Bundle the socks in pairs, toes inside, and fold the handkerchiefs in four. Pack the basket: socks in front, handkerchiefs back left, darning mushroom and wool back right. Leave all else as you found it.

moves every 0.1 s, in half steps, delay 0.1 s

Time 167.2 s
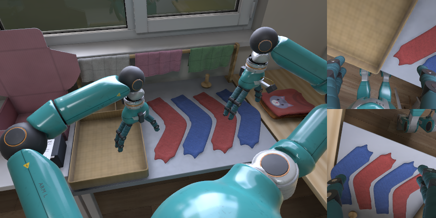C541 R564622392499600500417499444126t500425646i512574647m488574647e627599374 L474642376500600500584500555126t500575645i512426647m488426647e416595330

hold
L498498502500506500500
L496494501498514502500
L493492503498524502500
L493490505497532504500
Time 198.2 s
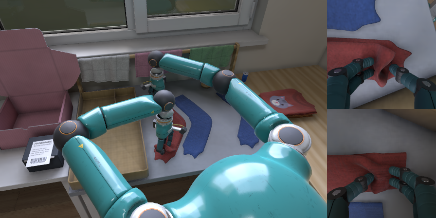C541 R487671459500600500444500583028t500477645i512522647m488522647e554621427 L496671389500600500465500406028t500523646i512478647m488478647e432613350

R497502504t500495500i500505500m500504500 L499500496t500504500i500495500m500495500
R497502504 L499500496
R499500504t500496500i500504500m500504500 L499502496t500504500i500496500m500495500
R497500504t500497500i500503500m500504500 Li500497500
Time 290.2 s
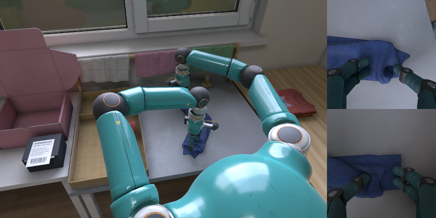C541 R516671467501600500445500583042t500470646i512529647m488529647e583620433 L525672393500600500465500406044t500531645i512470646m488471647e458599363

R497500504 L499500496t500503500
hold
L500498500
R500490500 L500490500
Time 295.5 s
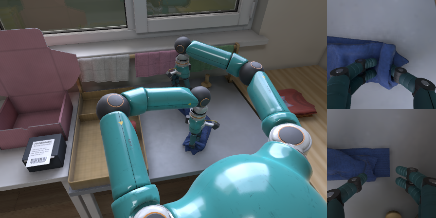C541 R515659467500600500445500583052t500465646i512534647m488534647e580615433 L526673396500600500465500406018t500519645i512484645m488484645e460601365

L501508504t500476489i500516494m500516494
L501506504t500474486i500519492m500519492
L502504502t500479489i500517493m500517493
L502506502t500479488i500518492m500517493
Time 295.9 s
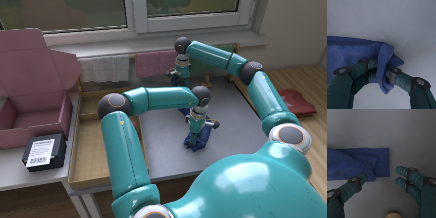C541 R515660467501600500445500583052t500465646i512534647m488534647e580615433 L527673397500600500465500406000t500508641i512490643m488491643e461601365

L501506504t500479487i500519492m500517492
L501506504t500478487m500518492
L501506504
L501506504
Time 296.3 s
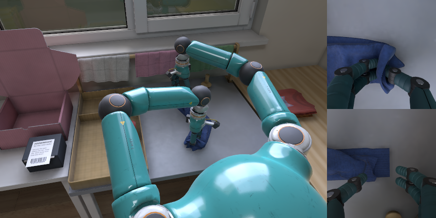C541 R515659467501600500445500583052t500465646i512534647m488534647e580615433 L527673398500600500465500406000t500507641i512491644m488492643e461602365

L501506504i500519491
Lt500477486
hold
hold
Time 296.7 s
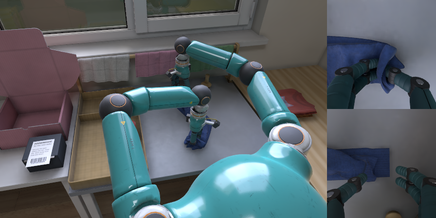C541 R515659467501600500445500583052t500465646i512534647m488534647e580615433 L527673398500600500465500406000t500508642i512491644m488492643e461602365

R516498503t500502500i500499500m500499500 L502500502
R532494503t500507498i500494499m500495499 L502494502
R544492501t500503500i500497500m500497500e545488499 L501486504m500518491
R550492502t500507498i500494499m500494499 L503478507
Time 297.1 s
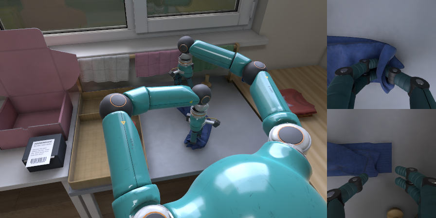C541 R520659467500600500445500583046t500469645i512531646m488531646e584615433 L527672399500600500465500406000t500507642i512491644m488492644e462601365

R554490503t500499500i500500501m500499500 L503476509
R557492501t500499500i500501500 L503478509498502500500
R557490501t500497501m500502500 L504480511
R554490503i500501500 L504480513498500502500
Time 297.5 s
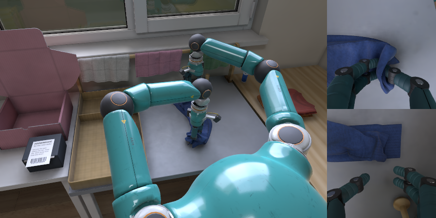C541 R532657468500600501445500583043t500469645i512530647m488529646e595613432 L528667401500600499464499407000t500507641i512491644m488493643e463600365

R554490503498500500500 L506482513496500501500
R556490503 L506484515
R554490503 L505486517498500502500
R555490501 L507488519498500502500
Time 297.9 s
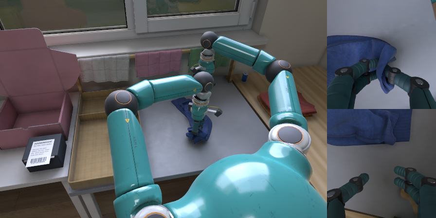C541 R544654469500600500445500583045t500468645i512531647m488531646e605612430 L529664404499600497464497407000t500507641i512491644m488493643e466599366

R555490501 L507490521496500501500
R556490503 L507490521496500501500
R554490503 L507492521496500501500
R552490503 L507492521498500502500
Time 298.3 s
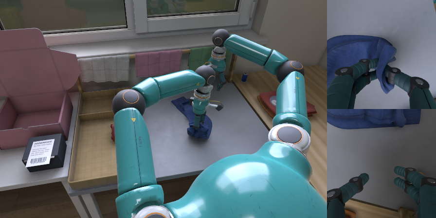C541 R556652469500600500445500583045t500468645i512531647m488531646e614611427 L530661408498600494464493407000t500507641i512491644m488493643e471599367

R544494501 L505494517498500502500
R534496502 L504496513
R518496501 L503498507
R504498501
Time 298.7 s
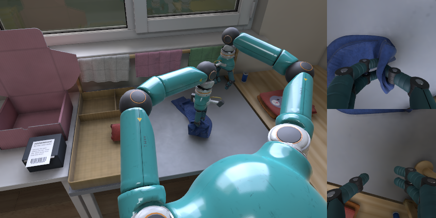C541 R565651470500600500445500583045t500468645i512531647m488531646e621610424 L532660411497600492464492407000t500507642i512491644m488493643e475600368

L500500500
hold
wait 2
L500500500498500500500
hold
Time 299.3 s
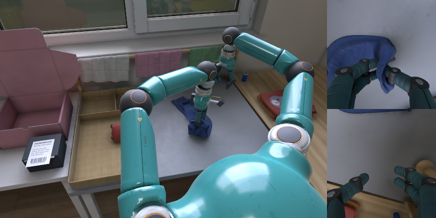C541 R565651470500600500445500583045t500468645i512531647m488531646e621610424 L532660412497600492464492407000t500507642i512491644m488493643e475600368

hold
L502502511498500502500t500477486
L507506521
L507508530496500501500
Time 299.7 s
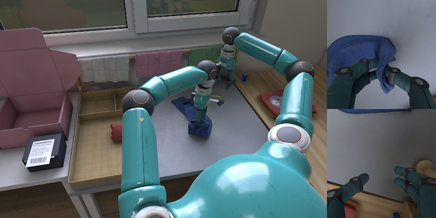C541 R565651470500600500445500583045t500468645i512531647m488531646e621610424 L532660413497599490464490407000t500507642i512491644m488493643e477601369

L509510534493500503500
L509514532
L509520530498500502500
L508524528498500502500
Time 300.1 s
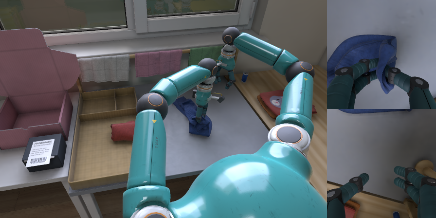C541 R565651470500600500445500583045t500468645i512531647m488531646e621610424 L534663420496599487464486408000t500507642i512491644m488493644e487605370

L506526525498500502500
L505522521
L504518515
L503510509500500500500
